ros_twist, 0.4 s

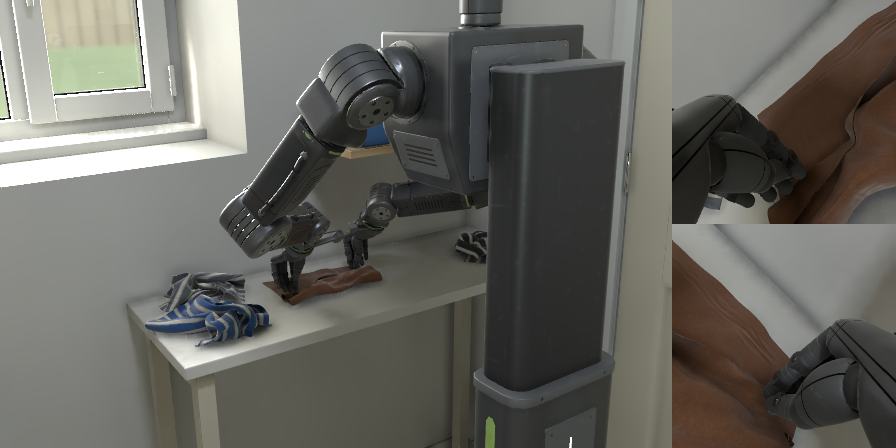R 576 -99 828, 2 0 -100, 100 0 2, 0, tips 12 37 104, 19 44 106, 3 42 106, -11 42 102, -23 44 92. L 549 84 825, 2 0 -100, -100 -1 -2, 0, tips 12 -46 102, 19 -40 105, 3 -38 105, -10 -38 102, -24 -40 92. Base. Camera -798 792 1420, 82 -50 -29, -53 -85 -3

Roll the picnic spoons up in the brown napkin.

right_twist: {linear: {x: -0.010, y: 0.001, z: 0.026}, angular: {x: -0.01, y: -0.09, z: 0.00}}
right_gripper: {position: 0.000}
right_thumb: {thumb_x: 0.000, thumb_y: 0.000, thumb_z: 0.000}
right_index: {index_x: 0.000, index_y: 0.000, index_z: 0.000}
right_middle: {middle_x: 0.000, middle_y: 0.000, middle_z: 0.000}
right_ring: {ring_x: 0.000, ring_y: 0.000, ring_z: 0.000}
right_little: {little_x: 0.000, little_y: 0.000, little_z: 0.000}
left_twist: {linear: {x: -0.006, y: 0.000, z: 0.023}, angular: {x: 0.00, y: -0.09, z: 0.00}}
left_gripper: {position: 0.000}
left_thumb: {thumb_x: 0.000, thumb_y: 0.000, thumb_z: 0.000}
left_index: {index_x: 0.000, index_y: 0.000, index_z: 0.000}
left_middle: {middle_x: 0.000, middle_y: 0.000, middle_z: 0.000}
left_ring: {ring_x: 0.000, ring_y: 0.000, ring_z: 0.000}
left_little: {little_x: 0.000, little_y: 0.000, little_z: 0.000}
cmd_vel: {linear: {x: 0.000, y: 0.000}, angular: {z: 0.000}}
